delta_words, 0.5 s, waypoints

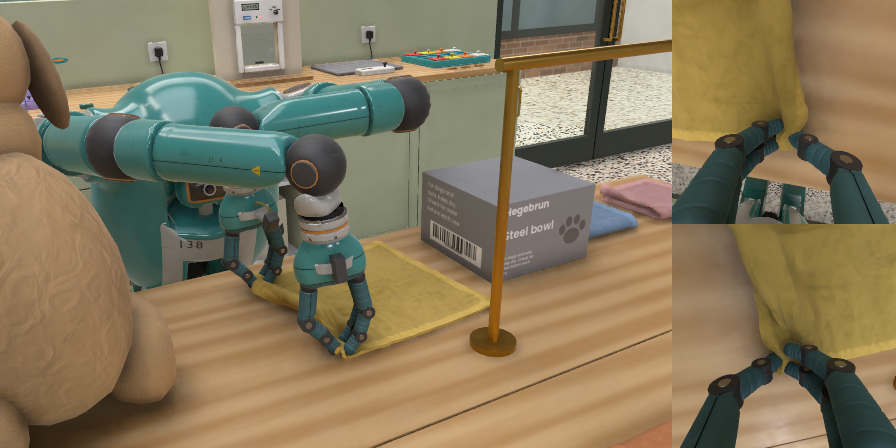R -7 444 695, 10 100 -2, 94 -9 33, 1, tips 0 -10 146, 12 8 147, -12 7 148. L -133 443 885, 7 100 5, -85 8 -53, 5, tips 0 13 147, 12 -7 148, -12 -11 148. Camera 463, -1 38 93, 100 3 0

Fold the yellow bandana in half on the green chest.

R down 5 near 1 tipaway 0 close 1t500529483i500477488m500475486 L down 5 tipaway 0 close 5t500470482i500521487m500524488
